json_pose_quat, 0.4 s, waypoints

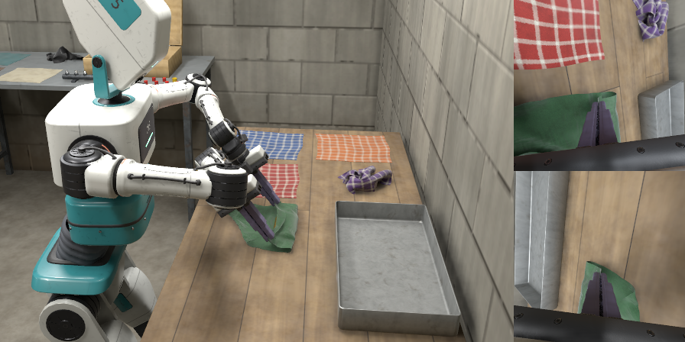R 451 -1 41, 59 -6 -80, -80 8 -60, 2. L 471 208 40, 60 -5 -80, 80 -8 60, 2. Base. Camera 432 -1441 876, -1 91 -41, 100 1 0
{"right": {"position": [0.451, -0.001, 0.041], "rotation": [0.210, -0.639, 0.703, -0.233], "gripper": 0.002}, "left": {"position": [0.471, 0.208, 0.040], "rotation": [0.232, 0.701, 0.639, 0.213], "gripper": 0.002}, "base": [0.000, 0.000, 0.000]}

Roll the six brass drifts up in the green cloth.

{"right": {"position": [0.445, 0.000, 0.031], "rotation": [0.217, -0.636, 0.700, -0.241], "gripper": 0.003}, "left": {"position": [0.466, 0.208, 0.031], "rotation": [0.237, 0.700, 0.638, 0.217], "gripper": 0.003}}
